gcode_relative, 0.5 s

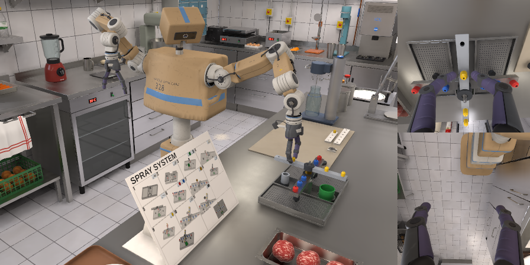R 288 -192 289, 0 0 -100, 0 100 0, 126, tips 0 -74 146, 0 74 147. L 200 698 143, -1 10 -99, -100 2 1, 28, tips 0 22 146, 0 -22 147. Base. Camera 1410 1066 774, -76 -51 -40, -56 83 1

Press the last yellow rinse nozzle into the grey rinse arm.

T1 G91 G1 X0.3 Y-0.3 Z-0.1
T2 G91 G1 X-27.8 Y1.4 Z28.3 A-0.4 B-0.5 C10.5 S27.7
